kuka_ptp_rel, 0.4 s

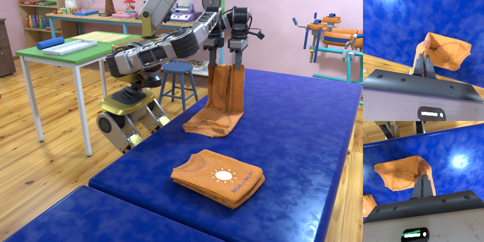R joints 109 -3 -76 94 -70 98 -86, 294 104 216, -1 6 -100, -11 99 6, 3. L joints 115 33 -91 100 113 -102 -105, 406 120 216, -1 5 -100, 12 -99 -5, 4. Torso joints 230. Base. Camera 924 -1173 615, -48 77 -43, 85 52 -1

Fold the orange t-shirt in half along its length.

R: PTP_REL {A1 -2.43, A2 8.08, A3 1.05, A4 8.55, A5 -0.47, A6 -1.50, A7 0.36}
R: GRIP(4.3)
L: PTP_REL {A1 -0.83, A2 -7.32, A3 -0.22, A4 -3.58, A5 -0.96, A6 0.07, A7 3.14}
L: GRIP(4.9)
